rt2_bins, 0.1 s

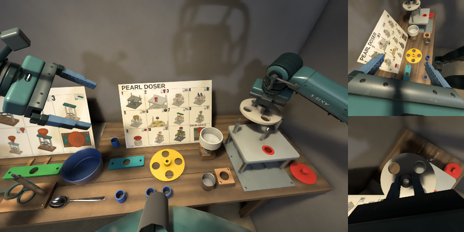R 518 -401 233, 34 -30 -89, -69 -73 -1, 29. L 407 172 372, 27 -69 -67, -95 -6 -32, 110. Base. Camera 113 -9 578, 74 -7 -67, -10 -99 0

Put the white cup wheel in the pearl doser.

0 111 128 128 130 128 126 214 128 128 128 128 128 128 0 128 128 128
